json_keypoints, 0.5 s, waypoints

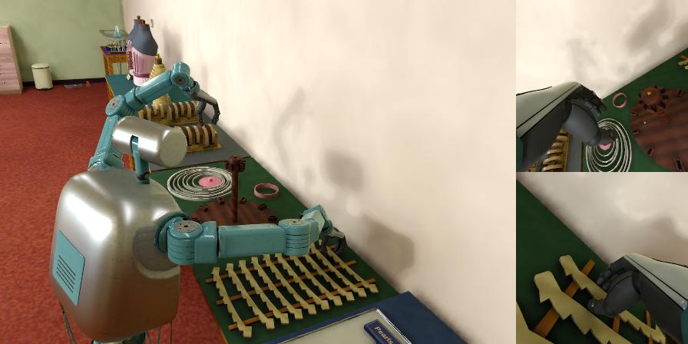R 731 -322 23, 0 -1 -100, 94 -34 0, 32, tips 15 23 124, 21 71 125, 4 70 125. L 560 215 442, 0 0 -100, -100 9 0, 40, tips 15 -19 124, 21 -74 125, 4 -74 125. Base. Camera -361 -962 950, 65 62 -44, 71 -71 4
{"right": {"points": [731.6, -321.3, 143.0, 707.0, -313.1, 23.0, 755.9, -331.0, 23.0], "thumb": [15.2, 23.2, 124.0], "index": [21.1, 70.6, 125.1], "middle": [4.2, 70.1, 125.3]}, "left": {"points": [560.5, 214.7, 561.8, 530.5, 217.5, 441.9, 590.4, 212.2, 441.8], "thumb": [15.2, -19.0, 124.3], "index": [21.0, -74.3, 125.4], "middle": [4.3, -74.2, 125.1]}, "base": [0.0, 0.0, 0.000]}

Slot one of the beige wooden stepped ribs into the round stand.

{"right": {"points": [731.5, -321.3, 136.6, 713.0, -315.3, 16.6, 749.7, -328.8, 16.6], "thumb": [15.3, 29.3, 124.0], "index": [21.0, 63.4, 125.1], "middle": [4.2, 61.0, 125.4]}, "left": {"points": [560.4, 214.7, 561.9, 530.5, 217.5, 441.9, 590.2, 212.2, 441.9], "thumb": [15.4, -18.9, 124.3], "index": [21.0, -74.4, 125.4], "middle": [4.3, -73.9, 125.1]}, "base": [-0.2, 0.3, 0.000]}
